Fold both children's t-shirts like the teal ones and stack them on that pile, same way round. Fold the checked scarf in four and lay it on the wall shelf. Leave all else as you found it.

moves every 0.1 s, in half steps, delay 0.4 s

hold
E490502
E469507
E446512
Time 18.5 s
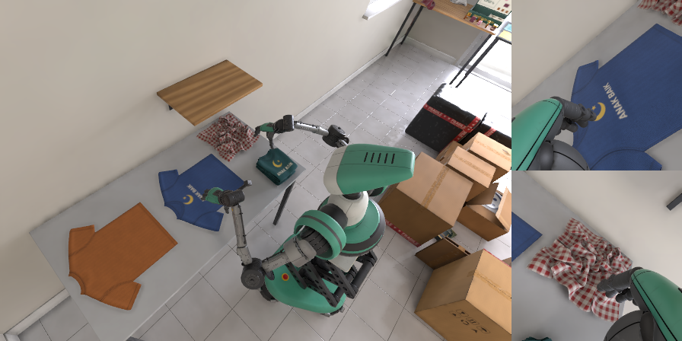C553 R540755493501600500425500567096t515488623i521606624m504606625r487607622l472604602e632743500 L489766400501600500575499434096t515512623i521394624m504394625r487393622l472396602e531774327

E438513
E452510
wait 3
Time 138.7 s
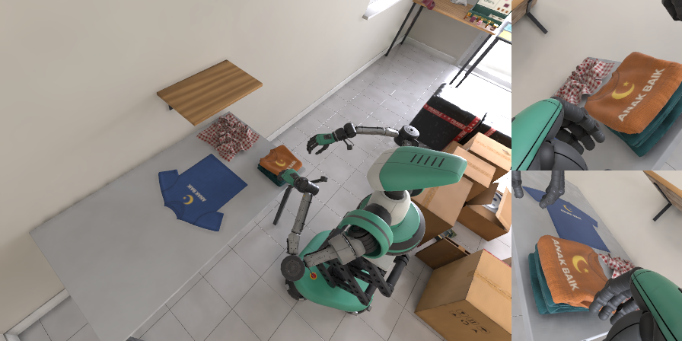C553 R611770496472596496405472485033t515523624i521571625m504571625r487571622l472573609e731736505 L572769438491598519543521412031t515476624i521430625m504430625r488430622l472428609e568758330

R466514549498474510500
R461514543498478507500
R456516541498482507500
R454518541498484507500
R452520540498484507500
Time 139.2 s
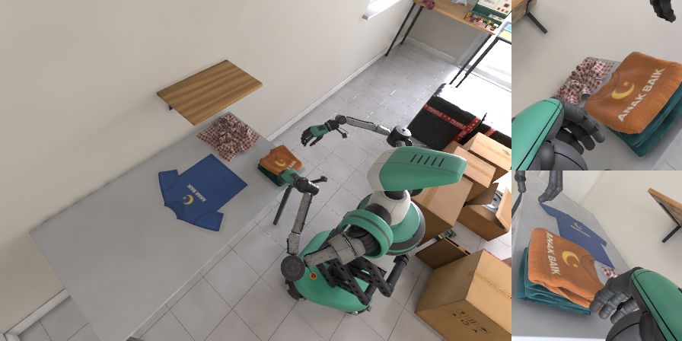C553 R604773512466593485415463464035t514522624i521572625m504572625r487573622l472575609e720741507 L572770438491598519543521412031t515476624i521430625m504430625r488430622l472428609e568758329

R451524538497484505500
R451524535497486505500
R457520527498488507500
R468516518498492504500
R485508510
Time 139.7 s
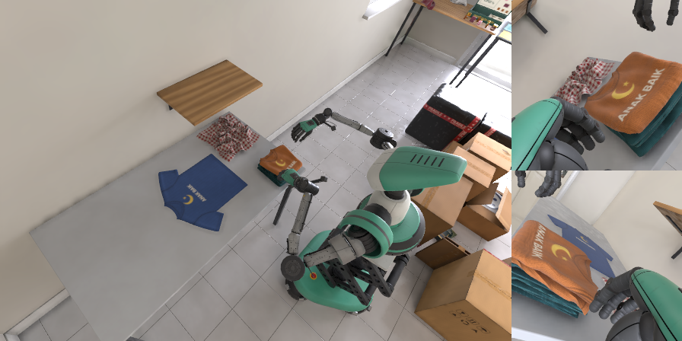C553 R591778522463590476425456451035t514522624i521572625m504572625r487573622l472575609e697748507 L572769438491598519543521412031t515476624i521430625m504430625r488430622l472428609e568758329

R496502504
R501500501503500500500
hold
R501500501500500500500
hold
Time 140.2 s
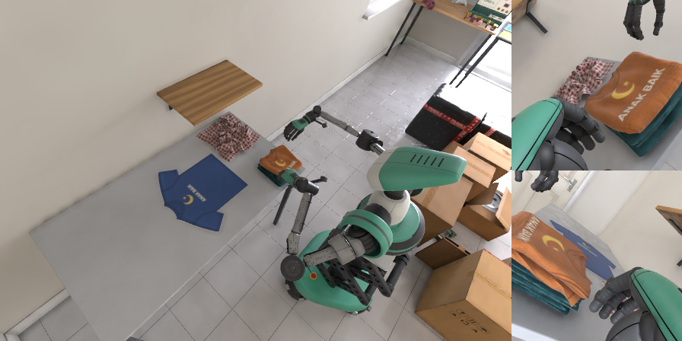C553 R584782526462588471429453447035t514522624i521572625m504572625r487573622l472575609e682748504 L572770438491598519543521412031t515476624i521430625m504430625r488430622l472428609e568758330

hold
R501498499503500497500i500501500r500499500l500499500 L494498511497498500500t500499500i500501500m500501500r500501500l500501500
R502498496505500493500t501505500i500498500m500499500r500497500l500497500 L484498525496498498500t500496500r500503500l500503500
R502500496508498488500t501502500i500499500m500498500r500498500l500498500 L476498540496498498500t500499500m500502500l500502500
R500502494511498485500t501504500m500499500r500496500l500496500e498478504 L470498551495498497500t500497500i500501500m500501500r500504500l500504500
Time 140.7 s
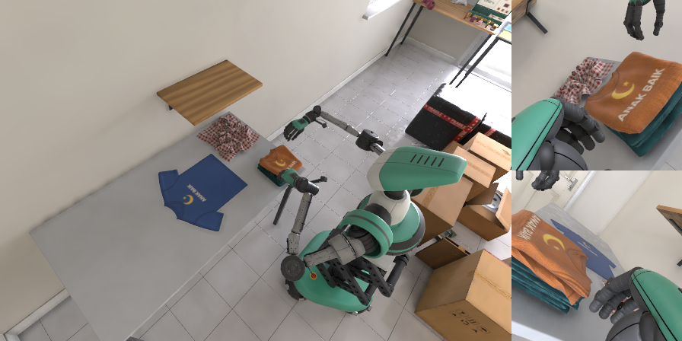C553 R584782526462588472430453447035t514522624i521572625m504572625r487573622l472575609e682748503 L572770438491598519543521412031t515476624i521430625m504430625r488430622l472428609e568758329

R498500491512498487500t501514497i500493499m500496499 L467498553492496497500t501487497i499507499m500504499
R501500492512498487500t500503500i500496500m500496500r500496500l500495500 L467498553492496497500t500497500i500504500m500504500r500504500l500504500
R501502492511498485500t499501501 L467498553493498498500t500498501i500503501m500504501
R499502490511498485500t499498502i500498501m500496501r500496500l500496500 L469498552495498497500t499502502i500502501m500504501r500504500l500504500
R498504489511498485500i500497501m500496501 L467500553495498497500t500499501i500504500
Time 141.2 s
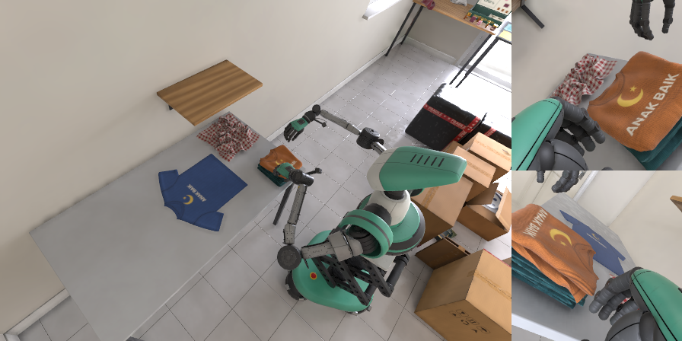C553 R585783525471593478426464443031t515525624i521571625m504571625r487569622l472572609e682745504 L566769447493599514545516412026t515473624i521431625m504432625r488433622l472431609e566760340

R498504489512498487500t500504500i500496500m500495500r500496500l500496500 L466502555495498497500t501493498i500505499m500503499r500503500l500503500
R499504487511498488500t500504499i500498499m500499499 L464508556496498498500t500498500i500503500m500503500
R501506489511498488500t501511497i500494499m500497499r500496500l501496500 L463512557496500498500t500496499i500502500m500502500r500503500l500503500
R498506486511498488500t500503500i500496500m500496500 L464518556496500498500t501489496i500506498m500504498
R497508484511496488500t501507498i500497499m500497499r500496500l500497500 L467522553496500498500t500498501i500503500m500503500r500503500l500503500
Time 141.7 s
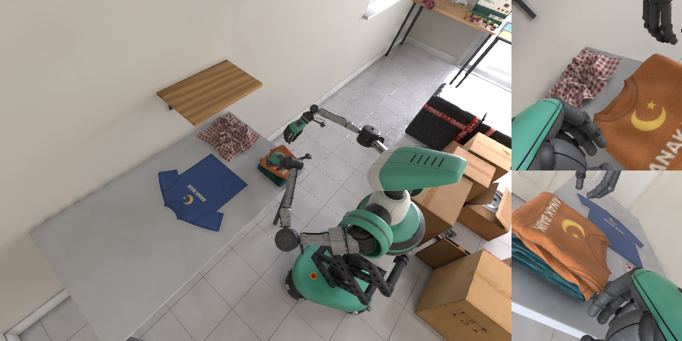C553 R585784523485598488424480439020t515530625i521565626m504564626r487564622l472566609e680742504 L557770462496600506548507412015t515468624i521438625m504438626r488438622l472436609e565760359

R495508483509496489500t499496501i500500501m500499500r500498500l500498500 L475528541496500498500t500498500i500502500m500502500
R495508483508498491500t500499500i500499500r500498500l500498500 L483532529496498498500t499507502i500498501m500500501r500501500
R495508486t501510496i500493498m500497499 L491534516t500497499i500502499m500501499e504502510
R495506488t500499501i500498500m500499501 L497530508501500501500t501488496i500507498m500504499e501506499
Rt500501500i500499500m500499500r500497500l500498500 L500518503t500499500i500501500m500501500
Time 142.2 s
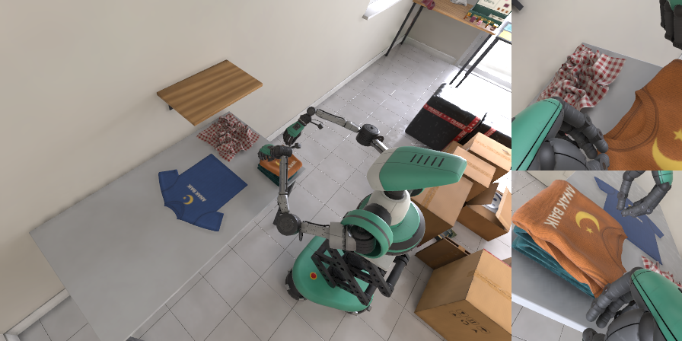C553 R585786520496600498424495435006t516538623i521559624m504559624r487559622l472561609e678739504 L548774477499600501548501412002t516460623i521443625m504442625r488442622l472440609e567757375

R500500497500500500500t501509497i500495498m500498499l500497500 Lt500496499i500502500m500502500
Rt500498501i500501500m500499500r500499500l500499500 L501500499t499507502i500498501m500498501
Rt501507498i500496499m500498499r500498500l500497500
R500498500t499493502i500502501m500500501r500502500l500502500
Rt500502500i500499500r500498500l500498500 L500500500
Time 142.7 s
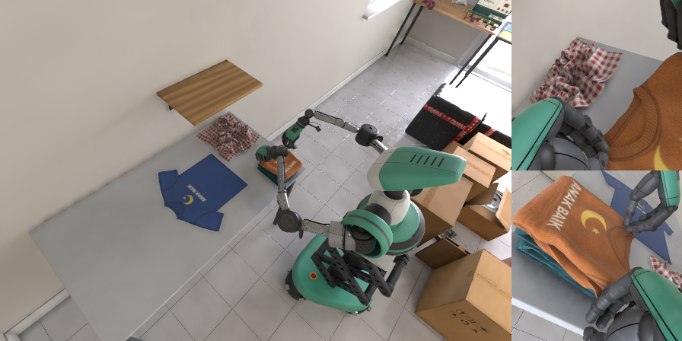C553 R584788517499600500424500435004t515539623i521557625m504559625r487556622l472559609e677739503 L546782480500600500548500412000t515458622i521445624m504445625r488443622l472441609e568757378

Rt499494502i500502501r500502500l500503500 L500502500
Rt500502500i500499500r500497500l500497500
Rt500496501i500502501r500502500l500502500 L501502499
Rr500502500 L501502499
Rt500497501 L500502500
